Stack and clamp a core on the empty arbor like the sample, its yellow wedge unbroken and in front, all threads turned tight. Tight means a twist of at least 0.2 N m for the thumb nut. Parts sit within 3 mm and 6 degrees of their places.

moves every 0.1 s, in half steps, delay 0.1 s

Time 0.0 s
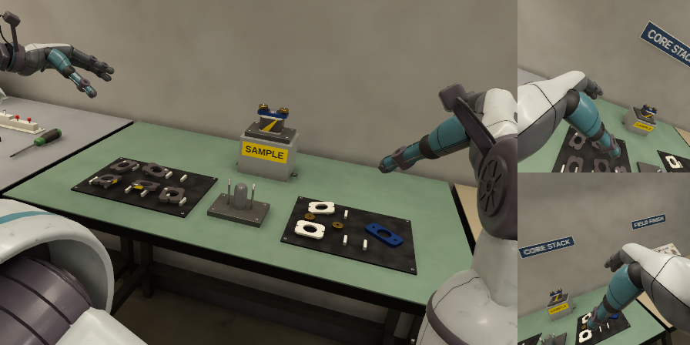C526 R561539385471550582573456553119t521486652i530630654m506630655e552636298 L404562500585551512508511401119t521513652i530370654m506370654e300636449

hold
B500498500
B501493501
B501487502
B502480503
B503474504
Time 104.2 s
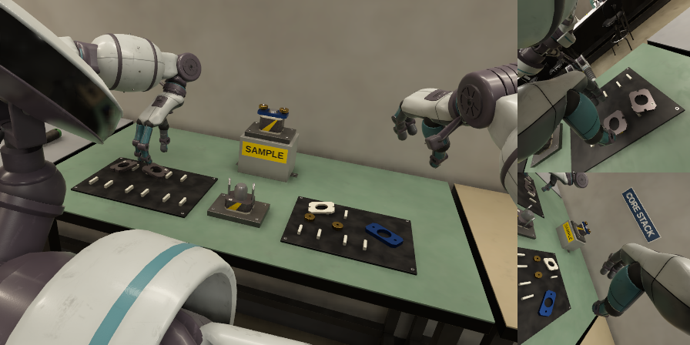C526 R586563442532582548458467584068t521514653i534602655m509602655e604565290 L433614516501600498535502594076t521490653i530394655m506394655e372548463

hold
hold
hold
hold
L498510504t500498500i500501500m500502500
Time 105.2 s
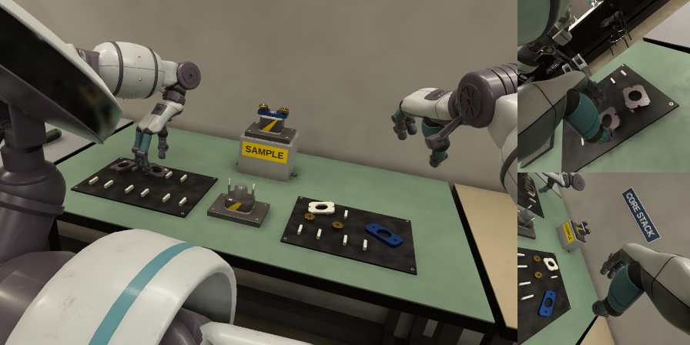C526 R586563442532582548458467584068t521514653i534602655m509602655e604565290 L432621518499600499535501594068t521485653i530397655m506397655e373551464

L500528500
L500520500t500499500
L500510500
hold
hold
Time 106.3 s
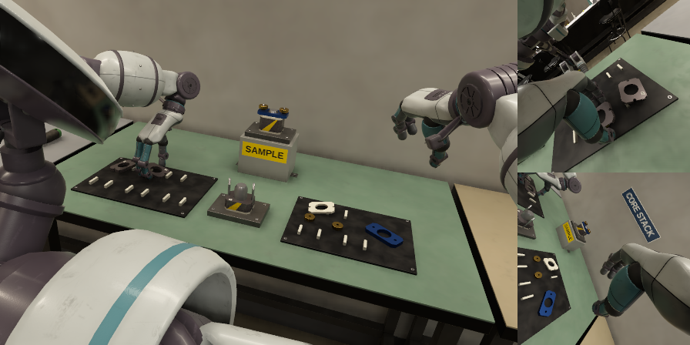C526 R586563442532582548458467584068t521514653i534602655m509602655e604565290 L432627518499600500535500594064t522485653i530401655m506401655e373554465

Lt500496500i500500499m500505500
Lt500501500i500502500m500501500
Lt500490499i500509499m500503499
Lt501478497i500516498m500506498
Lt502472494i500518496m500508497
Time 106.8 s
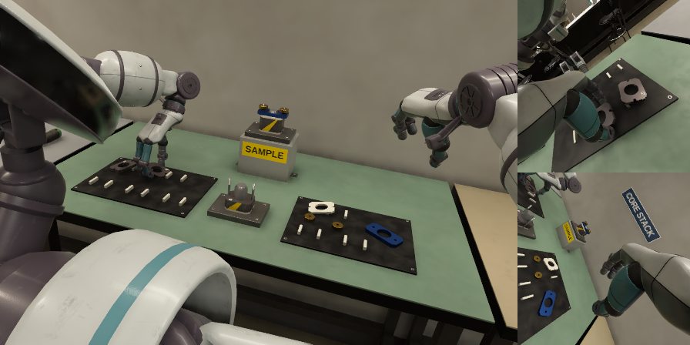C526 R586563442532582548458467584068t521514653i534602655m509602655e604565290 L432627518499600500535500594054t521481653i530407655m506406655e373554465

Lt502475495i499514497m500507498
Lt502477496i499515497m500508498
Lt502480497i499513498m500507499
L499500498t501483498i500511498m500506499
L500490500497498500500t501485498i500510498m500505499
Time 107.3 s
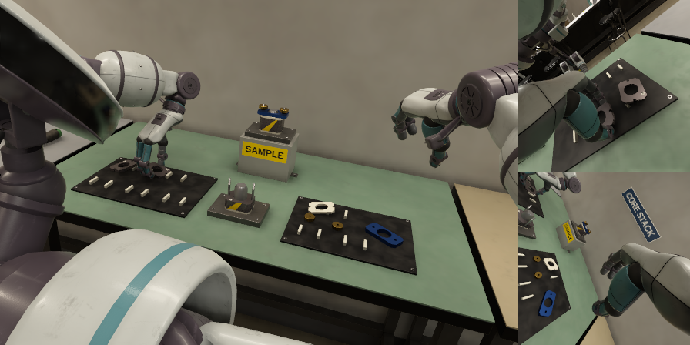C526 R586563442532582548458467584068t521514653i534602655m509602655e604565290 L432627518499600500535500594051t521479653i530409655m506408654e373554465

L502478499498496501500t501486498i500509498m500504499e502486496
L506466495500492500500t501488499i500508499e503478498
L511462491501486502500t501489499
L517468489501476502500i500507499m501503499
L523476487501468502500
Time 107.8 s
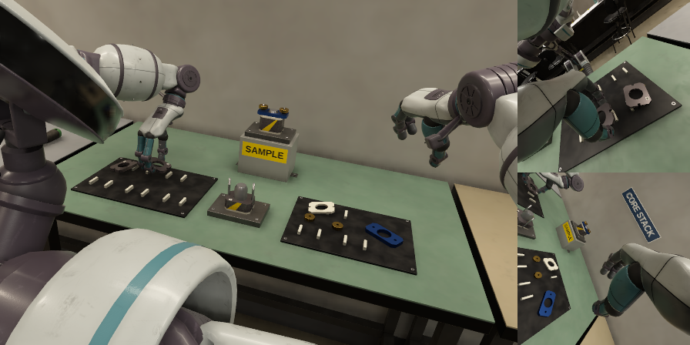C526 R586563442532582548457467584068t521514653i534602655m509602655e604565290 L433621517499600500529501596052t521480653i530409655m505407655e373551464

L526482485501464502500t501489499
L528484483501462502500e485490494
L526486482501462502500e485486494
L528484483503462500500e481490495
L528486483503462500500e478492495
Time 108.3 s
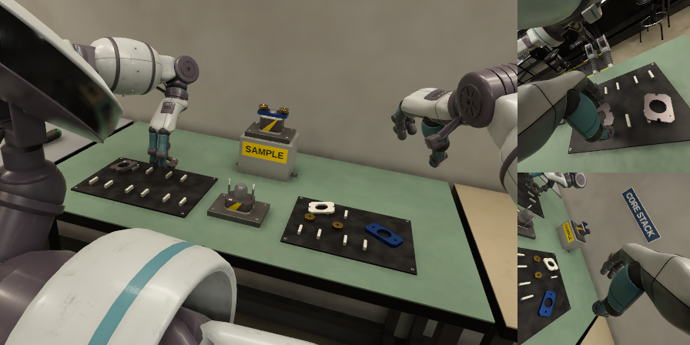C526 R586563442532582548457467584068t521514653i534602655m509602655e604564290 L440617514497600500497499600052t521480653i530409655m506407654e370549463

L528486483500460500500e479488493
L528488483500460500500
L528486483503462500500e471500495
L526486482503462500500e468510498
L526486482503462500500e465508495
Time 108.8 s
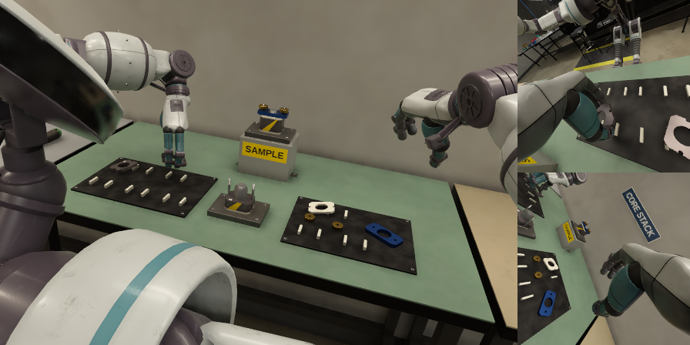C526 R586563442531582548458467584068t521514653i534602655m509602655e604565290 L447613509495600501463497593052t521480653i530409655m506407654e365547462

L526488482503460500500e463514496
L528484483503460500500e465510495
L528488483503462500500e471498492
L529484482503462498500e473480488
L526486482504462499500
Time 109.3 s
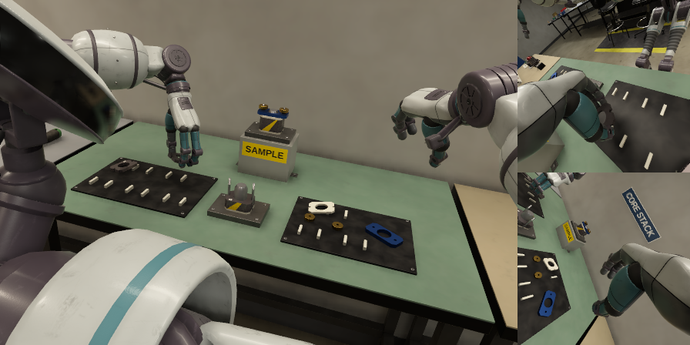C526 R586563442532582548457467584068t521514653i534602655m509602655e604565290 L455610505492600501433494574052t521480653i530409655m506407654e357548461

L526486482504462499500
L528486483504462499500
L528486483504460499500e473498491
L528486483506460501500
L526486482506462501500
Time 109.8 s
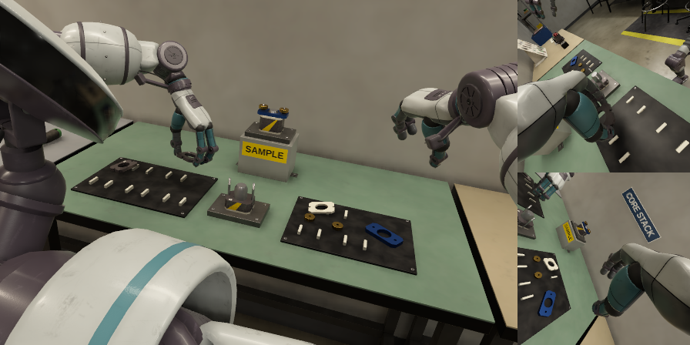C526 R586563442531582548457467584068t521514653i534602655m509602655e604565290 L462606500491600501412492546052t521480653i530409655m506407654e351543458

L528486483506462501500
L529486482506462501500
L529486482506462501500e491478489
L526486482506462501500e493482491
L525486483506462501500e495488494
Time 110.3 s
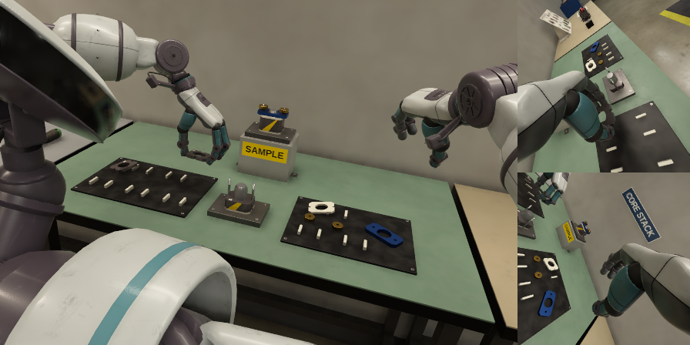C526 R586563442532582548458467584068t521514653i534602655m509602655e604565290 L469603496489599502401489512052t521480653i530409655m506407654e349537455

L528486483506462501500e498494497
L529488482507462499500e504494499
L529490482507462499500e507492499
L529490482506462501500e512504506
L529494482506462501500e517508509
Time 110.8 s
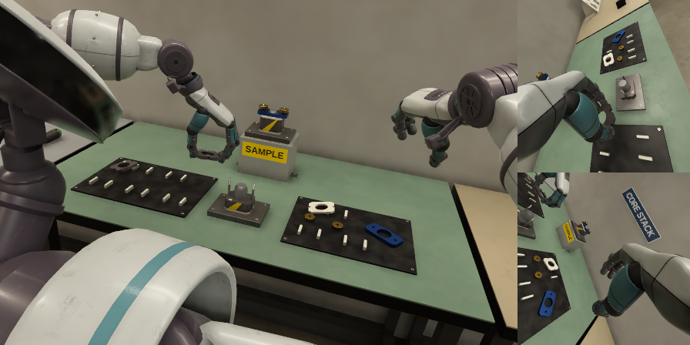C526 R586563442532582548457467584068t521514653i534602655m509602655e604565290 L477600491488599502403489477052t521480653i530409655m506407654e350534454

L529500482507462502500e525494506
L531498481508462501500e532488505
L531498481508462501500e535496508
L531498481508462501500e541488506
L529502482507462502500e547482504
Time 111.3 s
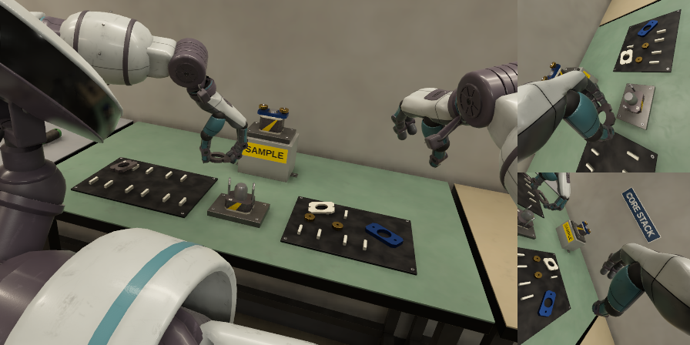C526 R586563442532582548458467584068t521514653i534602655m509602655e604564290 L484599487486599503417490444052t521480653i530409655m506407654e357534456

L531500481507462502500e550494509
L531498481508462501500e553496509
L531498481508462501500e558482502
L531500481508464501500e564472498
L531500481507464502500e570472495
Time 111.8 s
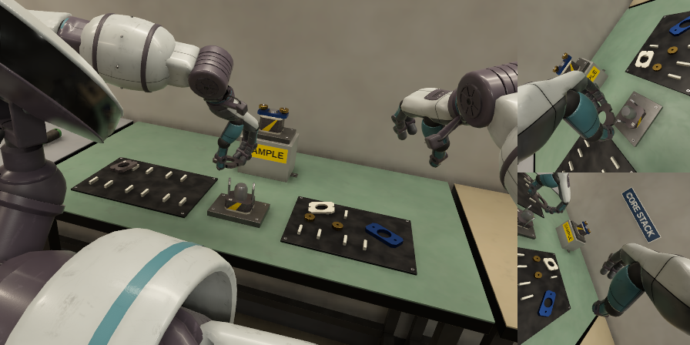C526 R586563442532582548458467584068t521514653i534602655m509602655e604565290 L492599482485599503442494419052t521480653i530409655m506407654e370531458

L531500481507464502500t502489499m499503500e572474494
L529502482507464502500e571476493
L524506486507470502500
L518510488506478501500
L511516491504486502500
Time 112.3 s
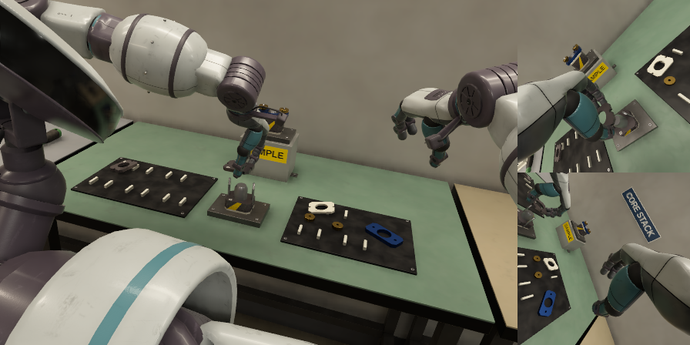C526 R586563442532582548458467584068t521514653i534602655m509602655e604564290 L500600478483598503470498405052t522480654i530408655m505407655e387525456

L505514496t500490499m500502499
L502508499501498502500
hold
hold
hold
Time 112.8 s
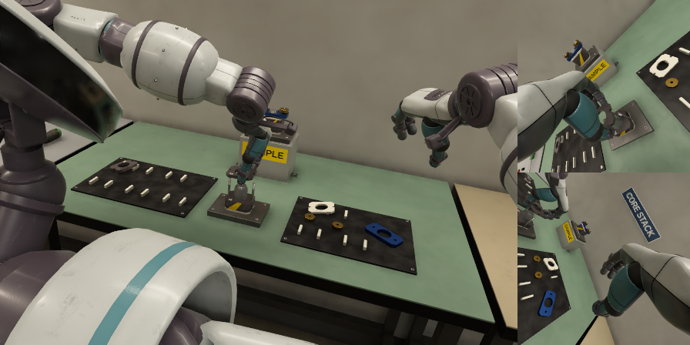C526 R586563442532582548457467584068t521514653i534602655m509602655e604565290 L501603477482598504477500403052t522480653i530408655m505407655e392526456

hold
L502504499
L503510498500500503500
L503516498499502506500
L504518499499502508500
L504516499
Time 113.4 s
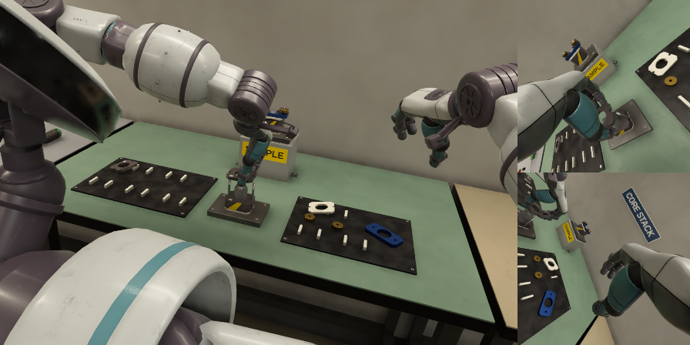C526 R586563442532582548458467584068t521514653i534602655m509602655e604565290 L502605476480598504476499403052t522480653i530408655m505407655e393527457

L503514498
L500510500
L500508500
L500504500
hold
